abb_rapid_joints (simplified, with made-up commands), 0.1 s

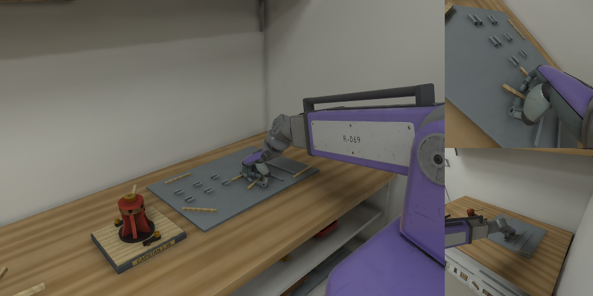R joints 21 75 66 25 -47 -45, 643 -157 5, -3 -1 -100, 98 20 -3, 2, tips 18 32 104, 19 63 104, 6 35 85, -8 31 78, -18 32 69. Torso joints 698. Base. Camera -27 439 498, 76 -54 -37, -60 -79 -7
MoveAbsJ [21.2,75.3,66.0,24.8,-47.1,-45.4], v10, fine, tool0;
g_MoveTo 2.3;
Set_thumb [17.7,31.6,104.0];
Set_index [18.5,62.7,103.7];
Set_middle [6.5,35.2,85.1];
Set_ring [-8.4,31.3,77.9];
Set_little [-17.5,31.6,69.1];
Set_torso [698.3];
Set_base [0.0,0.0,0.0];

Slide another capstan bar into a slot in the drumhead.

MoveAbsJ [21.5,76.9,63.1,25.1,-49.0,-46.0], v150, fine, tool0;
g_MoveTo 5.3;
Set_thumb [17.6,31.0,104.3];
Set_index [17.6,66.2,105.8];
Set_middle [6.5,36.2,87.0];
Set_ring [-8.4,31.5,78.1];
Set_little [-17.4,32.0,69.9];
Set_base [0.1,-0.1,0.0];
